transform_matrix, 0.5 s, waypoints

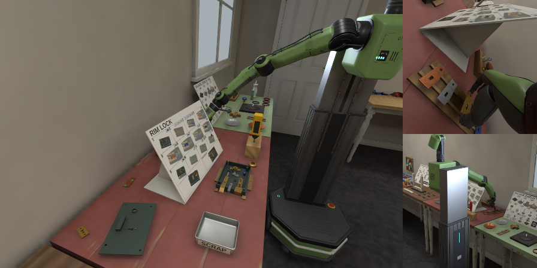R 66 -775 49, -22 -35 -91, 88 -47 -3, 35, tips 15 13 124, 16 82 125, 7 44 64, -10 42 57. Base. Camera 1107 -555 550, -87 -18 -45, -22 97 3
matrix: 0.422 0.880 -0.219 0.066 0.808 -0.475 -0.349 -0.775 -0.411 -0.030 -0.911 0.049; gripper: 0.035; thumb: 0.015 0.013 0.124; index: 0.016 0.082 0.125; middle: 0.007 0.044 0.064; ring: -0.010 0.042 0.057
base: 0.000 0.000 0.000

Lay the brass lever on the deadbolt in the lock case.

matrix: 0.418 0.884 -0.209 0.072 0.809 -0.467 -0.358 -0.781 -0.414 -0.020 -0.910 0.057; gripper: 0.021; thumb: 0.016 0.021 0.123; index: 0.016 0.074 0.125; middle: 0.007 0.045 0.063; ring: -0.011 0.043 0.056
